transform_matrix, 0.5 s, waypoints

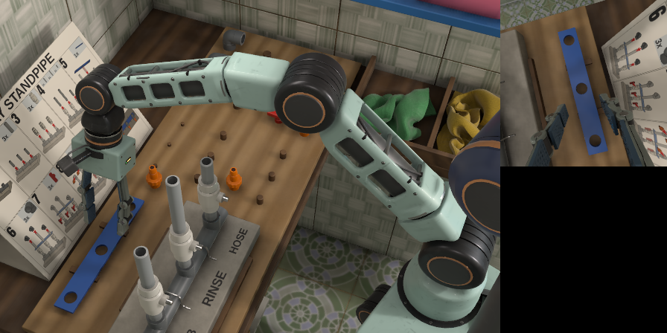R 586 281 93, -7 26 -96, 96 28 0, 58. Base. Camera -91 674 1156, 40 -48 -78, -77 -63 0
matrix: -0.274 0.959 -0.071 0.586 0.925 0.283 0.255 0.281 0.265 0.005 -0.964 0.093; gripper: 0.058
base: 0.000 0.000 0.000

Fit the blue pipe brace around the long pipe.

matrix: -0.272 0.959 -0.077 0.585 0.926 0.283 0.250 0.287 0.262 -0.003 -0.965 0.045
